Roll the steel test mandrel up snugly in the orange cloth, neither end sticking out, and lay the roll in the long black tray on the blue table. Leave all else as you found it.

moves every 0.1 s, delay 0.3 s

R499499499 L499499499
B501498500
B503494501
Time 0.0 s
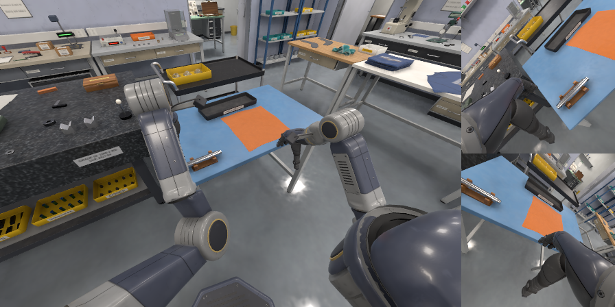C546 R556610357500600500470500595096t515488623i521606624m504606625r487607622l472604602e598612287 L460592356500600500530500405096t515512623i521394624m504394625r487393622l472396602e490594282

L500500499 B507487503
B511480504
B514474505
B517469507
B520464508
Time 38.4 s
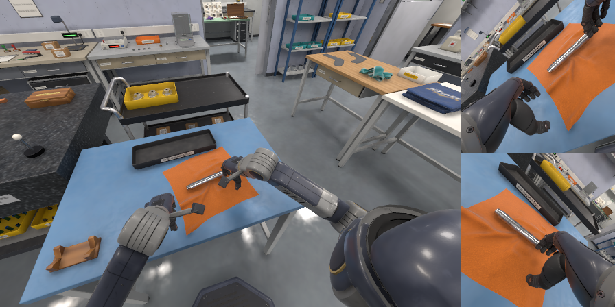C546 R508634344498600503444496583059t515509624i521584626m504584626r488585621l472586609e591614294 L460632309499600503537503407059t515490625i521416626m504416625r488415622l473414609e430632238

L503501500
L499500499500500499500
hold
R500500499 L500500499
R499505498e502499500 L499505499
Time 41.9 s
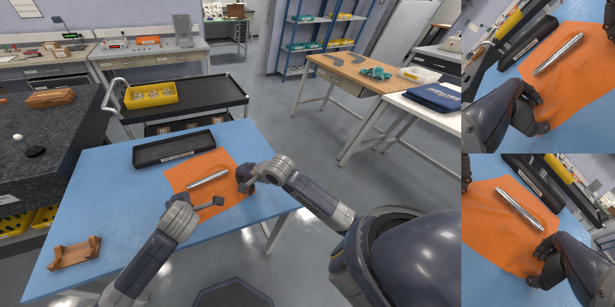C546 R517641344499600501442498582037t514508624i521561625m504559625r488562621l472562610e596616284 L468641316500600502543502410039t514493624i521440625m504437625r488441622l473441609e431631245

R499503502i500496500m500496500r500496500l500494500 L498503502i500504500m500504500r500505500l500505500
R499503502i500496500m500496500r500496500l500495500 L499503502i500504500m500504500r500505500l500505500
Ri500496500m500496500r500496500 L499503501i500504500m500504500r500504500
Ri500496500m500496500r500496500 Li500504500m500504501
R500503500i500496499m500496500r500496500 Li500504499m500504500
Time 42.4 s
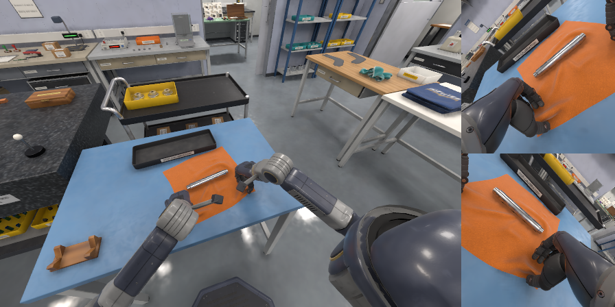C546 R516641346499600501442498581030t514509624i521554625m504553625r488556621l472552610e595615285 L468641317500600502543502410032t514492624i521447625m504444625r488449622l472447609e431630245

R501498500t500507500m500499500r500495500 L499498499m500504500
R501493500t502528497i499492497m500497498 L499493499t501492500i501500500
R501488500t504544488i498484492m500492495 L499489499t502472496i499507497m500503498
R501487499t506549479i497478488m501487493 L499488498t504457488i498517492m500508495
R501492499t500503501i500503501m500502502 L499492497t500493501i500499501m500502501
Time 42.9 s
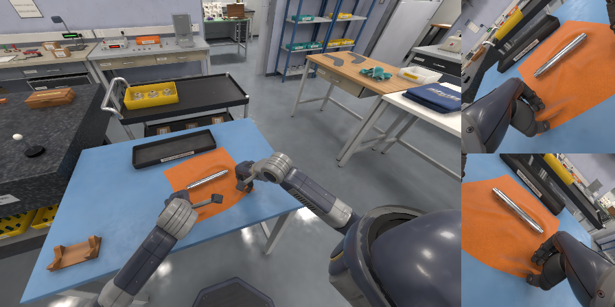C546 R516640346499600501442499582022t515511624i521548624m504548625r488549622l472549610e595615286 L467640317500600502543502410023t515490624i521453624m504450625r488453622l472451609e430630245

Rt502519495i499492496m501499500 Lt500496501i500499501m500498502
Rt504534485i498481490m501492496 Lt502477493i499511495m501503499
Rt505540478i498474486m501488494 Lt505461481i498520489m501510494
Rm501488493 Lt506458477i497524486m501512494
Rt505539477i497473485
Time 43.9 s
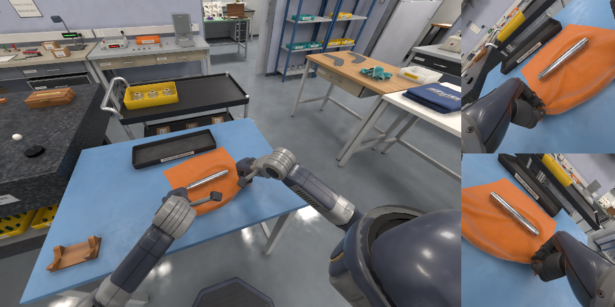C546 R517636346499600501442498582000t516537623i521549625m504544625r488547621l472549610e596614287 L467636316499600502543502410000t516465623i521453625m505457624r488453622l472451609e430629248

hold
hold
hold
hold
hold
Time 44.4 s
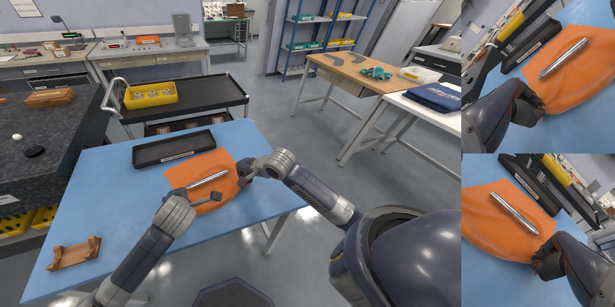C546 R517636346499600501442498582000t516538623i521549625m504544624r488547621l472549610e596614287 L467636316499600502543502410000t516463623i522451625m504457624r488453622l472451609e430629248

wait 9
Lt505460476
hold
hold
hold
hold
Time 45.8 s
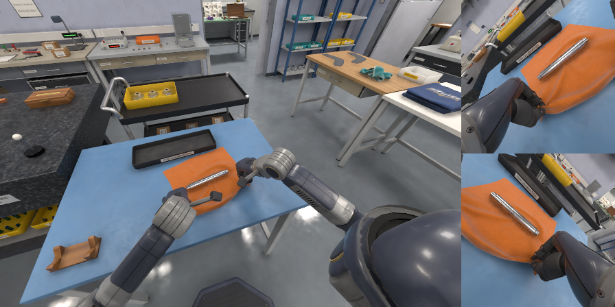C546 R517636346499600501442498582000t516538623i521549625m504544624r488547621l472549610e596614287 L467636316499600502543502410000t516463623i522451625m504456624r488453622l472451609e430629248

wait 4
R502499495 L501500496
R504500491 L504500492
R506500488 L506500488
R508500486 L508500485
R508500485e507500486 L508500485
R508500485 L508500485
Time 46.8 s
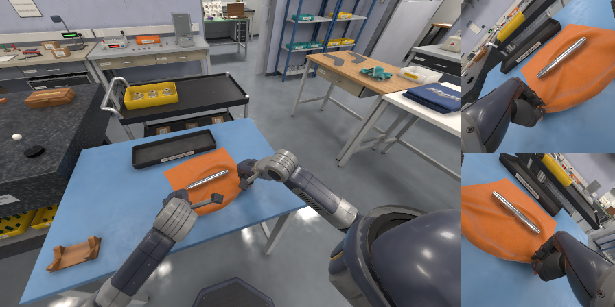C546 R518637344498600501442498582000t516538623i522550625m504544624r488547621l472549610e597614285 L468636314499600502543502410000t516463623i522451625m504456624r488453622l472451609e430630247

R508500485 L507501485e503502495
R508500485 L507501485
R508500485 L508501485
R508501485 L508500485
R508501485 L508500485
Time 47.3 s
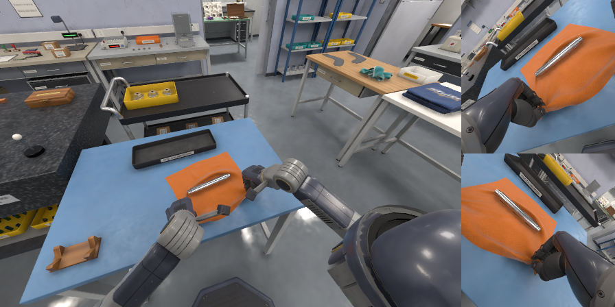C546 R522637336498600502442498582000t516538623i522550626m504544624r488547621l472549610e600615277 L472637307499600503543503410000t516463623i522451625m504456624r488453622l472451609e433631243

R508500486 L507500485
R507500488 L506501487
R505500490 L505500490
R502500494 L502500494e505501495
R500499497
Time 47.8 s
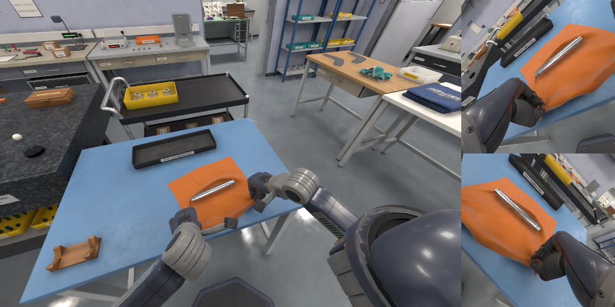C546 R527637329498600502442498582000t516538623i522550626m504544624r488547621l472549610e603614265 L477637299499600503543503410000t516463623i522451625m504456624r488453622l472451609e436633239

hold
hold
hold
hold
hold
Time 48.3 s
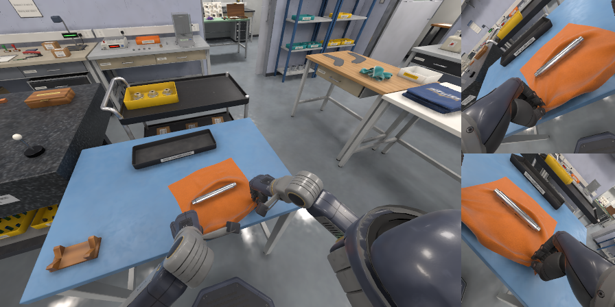C546 R528637327498600501442498582000t516538623i522550626m504544624r488547621l472549610e604614264 L478637298499600502543502410000t516463623i522451625m504456624r488453622l472451609e438634237

R497495505 L496494505
R493491511 L492487512
R490488517 L488482519
R488486521 L485480524e500494525
R486487523 L483482527e501494520
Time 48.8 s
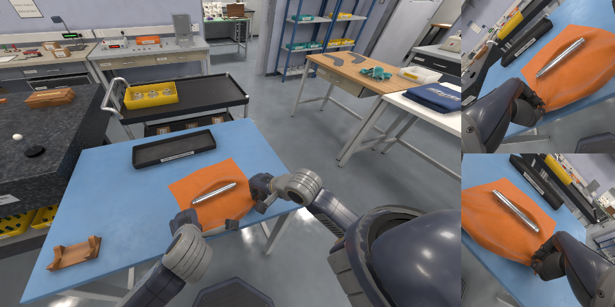C546 R526635330498600501442498582000t516538623i522550626m504544624r488547621l472549610e603615269 L476635301499600502543502410000t516463623i522451625m504456624r488453622l472451609e436632242

R485489524 L483487528
R485491525 L481491529
R485494524 L480495529
R486498522 L482500527
R488502521e493493519 L485505524
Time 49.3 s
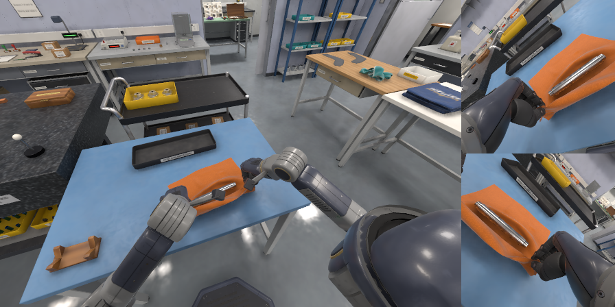C546 R520630341499600501442499582000t516538623i522550626m504544624r488547621l472549610e598613284 L468627314499600502543502410000t516463623i522451625m504456624r488453622l472451609e434629252

R490507518 L487509519
R492510515 L490513515
R494511510 L493514510
R496511506 L495513506
R497511503 L497514504
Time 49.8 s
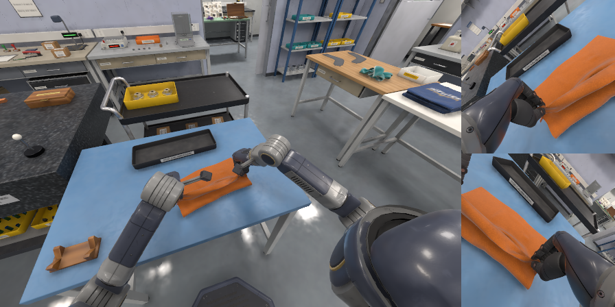C546 R513632354499600501442499582000t516538623i522550626m504544624r488547621l472549610e593610297 L459630328499600502542502409000t516463623i522451625m504456624r488453622l472451609e431627255

R498511502 L498514503
R498509502 L498511502
R499507501 L499509501
R499504500 L500505500
L500501499
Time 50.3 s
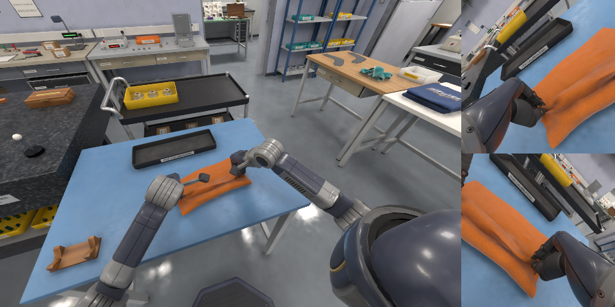C546 R512638357499600501442498582000t516538623i522550626m504544624r488547621l472549610e591611297 L458637331499600502543502410000t516463623i522451625m504456624r488453622l472451609e431628251

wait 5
L499499499
hold
hold
hold
hold
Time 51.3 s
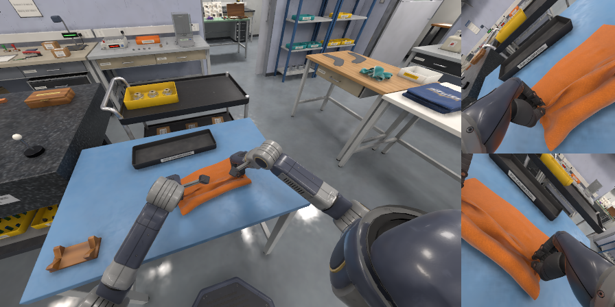C546 R511639357499600501442498582000t516538622i522550626m504544624r488547621l472549610e591612296 L457639331499600502543502410000t516462623i522451625m504456624r488453622l472451609e432629250

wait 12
Rt505538478 Lt505461477
Rt503532484i497479489m501495496r499503501l500503500 Lt504467483i497520489m501504496r499497500l499497501
Rt500512495i499497497m500508499r499511501l499510500 Lt501487495i499503497m500492500r499489501l499490501
Rt499493501i499513501m499518501r500515500l499518501 Lt499506501i499487501m500480503r500485500l500486500
Rt498488502i499514499m498516501l500513500 Lt499511502i499486500m500485501r501490499l501486500
Rt498484503i499513499m498515501r500509500l501506499 Lt499515503i499486500m500486501r501491499l501492499
Rt499493501i500505499m499506500r500505500l501503499 Lt499507501i500494499m500494499l501495500
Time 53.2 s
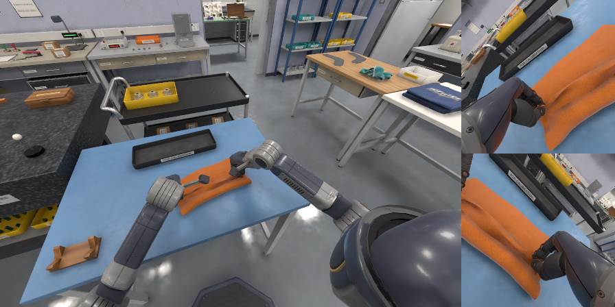C546 R511639357499600501442498582000t517540622i522552626m506547624r487551622l472553610e591612296 L457639331499600502543502410000t516461623i522448626m504453624r487449622l471447610e432629250

Ri500501500m500502500 Li500499500m500497500l500498500
R500499499t500501500
R499497501 L499497501
R497494504 L497494504
R495487506 L495488507
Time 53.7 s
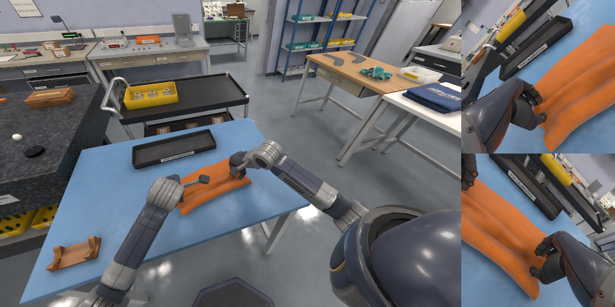C546 R511639357499600501442498582024t515528624i521566625m504566625r487566622l472567609e591612296 L457639331499600502543502410023t515472624i521434625m504434625r488434621l473433609e432629250

R495480507 L496481507e490490519
R502475508 L503476501502500501500
R511472510501498501500e508483511 L512475494504499502500
R523477514501496501500e514484503 L525483486507499504500
R533487520501495501500e515489496 L536495479510498506500
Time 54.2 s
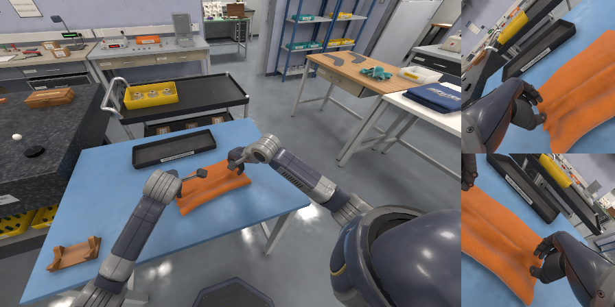C546 R510634360499600501442498582023t515528624i521566625m504566625r487566622l472568609e590609301 L456634334499600502543502410023t515472624i521434626m504434625r488434621l472432609e429626255

R538492523501495501500e515492493 L541502477512498506500
R538493524501495501500e513492495 L542503477513498506500
R532494521501496501500e509492497 L542503477513498506500
R525495516501497500500 L541503477512497506500e524504500
R515497509501498500500 L536503479510498505500e526505497
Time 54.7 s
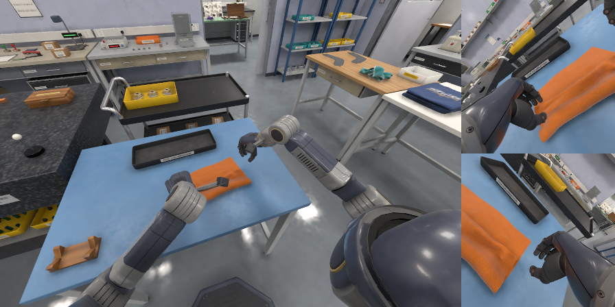C546 R523624370497600503437496577023t515528624i521566625m504566625r487566622l472568609e596602302 L470627327491598517544520412023t515472624i521434626m504434625r488434621l472432609e434627257

L528503483508499504500e522505496
R500499499 L516501490505499503500e513502498
hold
hold
L499500499
